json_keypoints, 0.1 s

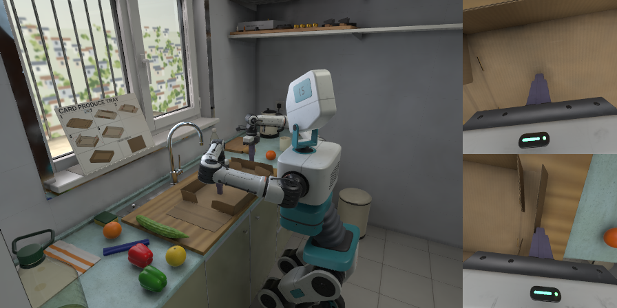R 458 -261 97, 0 -1 -100, -1 -100 1, 0. L 480 61 38, 0 0 -100, -1 -100 0, 0. Base. Camera -258 1123 761, 49 -79 -37, -86 -52 -3
{"right": {"points": [457.6, -260.1, 217.1, 457.8, -250.7, 97.1, 457.7, -270.7, 97.2]}, "left": {"points": [480.0, 60.3, 157.8, 480.1, 50.6, 37.8, 480.3, 70.6, 37.9]}, "base": [0.0, 0.0, 0.000]}

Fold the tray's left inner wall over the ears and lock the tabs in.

{"right": {"points": [458.5, -239.1, 235.5, 458.9, -217.8, 115.5, 458.6, -259.8, 115.4]}, "left": {"points": [481.0, 60.1, 143.8, 480.3, 50.1, 23.8, 480.5, 70.1, 23.8]}, "base": [0.0, -0.1, 0.000]}
